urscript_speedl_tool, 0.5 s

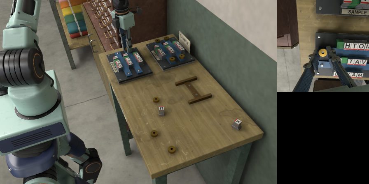R -121 712 1099, -1 100 0, 61 1 -79, 24. Base. Camera 1622, -6 68 73, 100 9 0

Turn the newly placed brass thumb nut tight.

speedl(in_tool([0.000, 0.000, 0.000, 0.01, 0.00, 0.00]), a=5)
rq_move(191)
set_base([0.000, 0.000, 0.000])
